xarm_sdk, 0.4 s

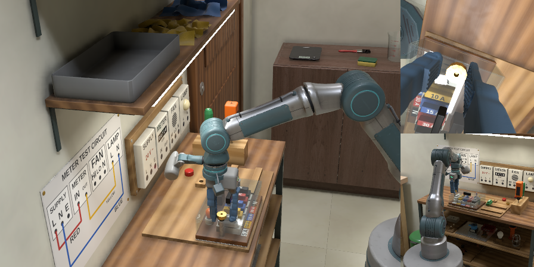R 629 -14 99, 0 0 -100, 96 -28 0, 36. Base. Camera 740 1211 984, -5 -89 -45, -100 8 -4
arm.set_servo_cartesian([628.8, -13.7, 99.4, 179.9, -0.2, 73.5])
arm.set_gripper_position(341)
base.move(0.0, 0.0, 0.0)

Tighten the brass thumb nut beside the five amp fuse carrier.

arm.set_servo_cartesian([630.3, -12.4, 101.8, 179.6, 0.1, 80.6])
arm.set_gripper_position(322)
